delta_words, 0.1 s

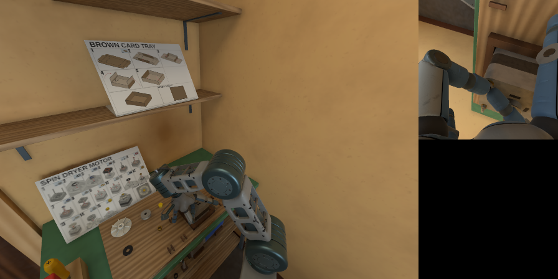R -64 630 425, 41 91 6, -15 0 99, 2, tips 0 -10 127, 109 0 150, 0 11 127, -106 0 152. Base. Camera 729, 0 50 87, 100 0 0

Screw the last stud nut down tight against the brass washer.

R right 1 away 4 ccw 20 open 7t500496500i500500500m500505500r501500501 B500500500
